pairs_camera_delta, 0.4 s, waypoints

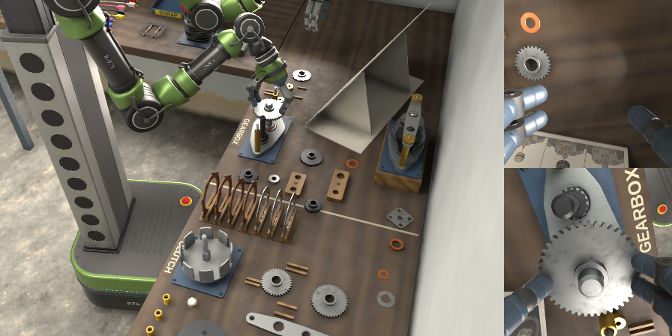R 51 -177 1468, -1 69 73, -86 -37 34, 64, tips 0 -38 144, 12 44 147, -12 44 147. L 209 -469 1671, 1 69 72, 50 -63 60, 67, tips 0 43 145, 12 -42 147, -12 -42 147. Base. Camera 1863, -1 -69 -72

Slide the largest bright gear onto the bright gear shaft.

R: position x=+0 y=+24 z=+24 rotation rx=+0.5 ry=+0.5 rz=+0.3 grip=-15 thumb thumb_x=+0 thumb_y=+34 thumb_z=-11 index index_x=+0 index_y=-30 index_z=-6 middle middle_x=+0 middle_y=-31 middle_z=-6 | L: position x=+0 y=+0 z=+0 rotation rx=+0.0 ry=-0.1 rz=-0.1 grip=+1 thumb thumb_x=+0 thumb_y=+1 thumb_z=+0 index index_x=+0 index_y=+0 index_z=+0 middle middle_x=+0 middle_y=+0 middle_z=+0 | base forward=+0 left=+0 turn_left=+0.0
